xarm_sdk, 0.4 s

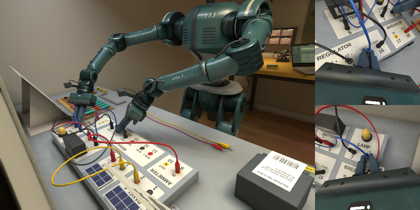R 663 -218 58, 56 31 -77, 49 -87 0, 12. L 568 -34 52, 52 -44 -73, -64 -77 1, 11. Base. Camera 860 531 397, -61 -69 -39, -73 68 -7
right.set_servo_cartesian([662.9, -218.1, 58.3, 179.7, -39.5, 29.5])
right.set_gripper_position(94)
left.set_servo_cartesian([567.8, -34.1, 51.6, 179.4, -43.3, -39.4])
left.set_gripper_position(82)
base.move(0.0, 0.0, 0.0)

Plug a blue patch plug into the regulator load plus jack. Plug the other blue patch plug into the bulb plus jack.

right.set_servo_cartesian([663.1, -218.2, 58.0, 180.7, -38.2, 28.9])
right.set_gripper_position(179)
left.set_servo_cartesian([568.0, -34.8, 50.8, 178.7, -42.0, -39.0])
left.set_gripper_position(175)
base.move(0.1, 0.0, 0.0)
